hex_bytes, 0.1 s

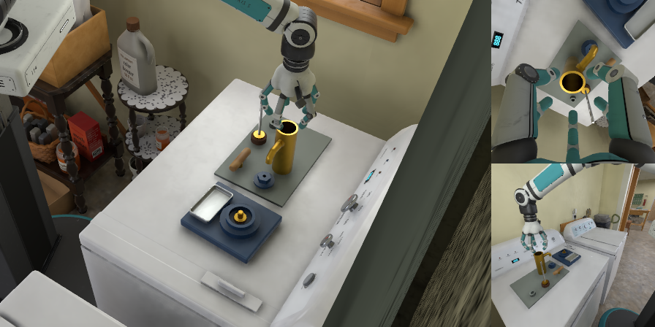R 152 983 1087, 0 100 0, -66 0 75, 78, tips 0 -47 147, 45 -15 147, 28 38 147, -28 38 147, -44 -14 147. Base. Camera 1190, 3 73 68, 100 -5 0

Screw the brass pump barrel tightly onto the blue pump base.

7FA7FC8257F97FA7E581E800800800800800800800800800800800800800800800800800800
